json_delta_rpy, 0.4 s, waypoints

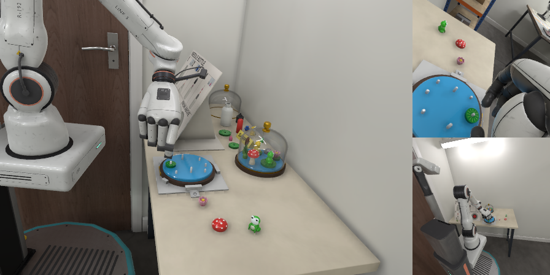R 432 -16 839, 3 -1 -100, 9 -100 1, 21, tips 24 36 155, 24 97 157, 9 61 105, -14 57 93, -30 57 81. Base. Camera 520 -749 1233, 2 91 -42, 100 3 9

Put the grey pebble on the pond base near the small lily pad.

{"arm": {"position": {"x": -41.0, "y": 104.8, "z": 37.8}, "rotation": {"roll": 0.2, "pitch": -2.7, "yaw": 10.7}, "thumb": {"thumb_x": 0.1, "thumb_y": -0.7, "thumb_z": 0.0}, "index": {"index_x": 0.0, "index_y": 0.3, "index_z": 0.0}, "middle": {"middle_x": 0.1, "middle_y": -0.1, "middle_z": 0.1}, "ring": {"ring_x": 0.0, "ring_y": -0.1, "ring_z": 1.2}, "little": {"little_x": -0.3, "little_y": -1.0, "little_z": 3.3}}, "base": {"forward": 0.0, "left": 0.1, "turn_left": 0.0}}
